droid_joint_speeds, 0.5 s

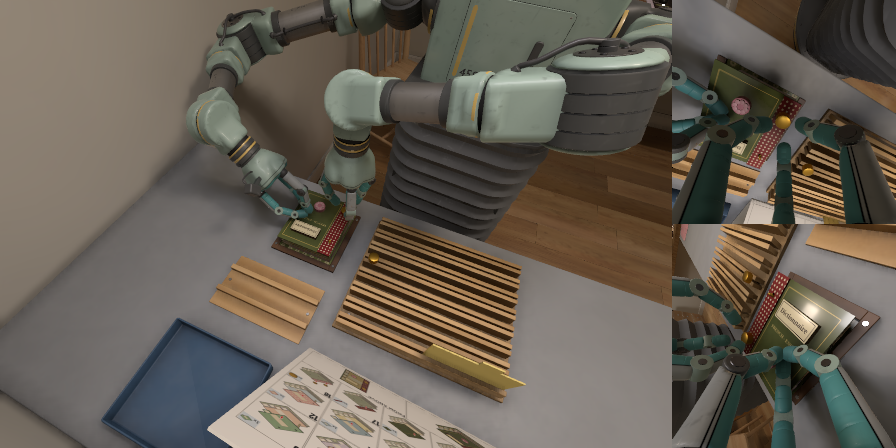R joints 46 66 -54 103 -86 81 -95, 418 -245 50, -5 74 -67, 5 -67 -74, 0, tips 0 -9 147, 7 2 147, -6 3 146. L joints 102 -13 -108 88 -101 84 -134, 382 -163 75, 0 1 -100, -88 47 0, 30, tips 0 23 146, 21 -12 147, -20 -11 147. Torso joints 313. Base. Camera 770 4 588, -53 -26 -81, -47 88 2

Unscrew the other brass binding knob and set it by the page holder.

[0.00, 0.00, 0.00, 0.00, 0.00, 0.00, 0.00, 1.00, 0.000, 0.000, 0.000, 0.000, 0.000, 0.000, 0.000, 0.000, 0.000, -0.04, -0.01, -0.04, -0.01, -0.02, -0.04, -0.07, 0.84, 0.000, -0.009, -0.002, -0.010, 0.007, -0.005, 0.010, 0.006, -0.003, 0.000, 0.000, 0.000, 0.000]
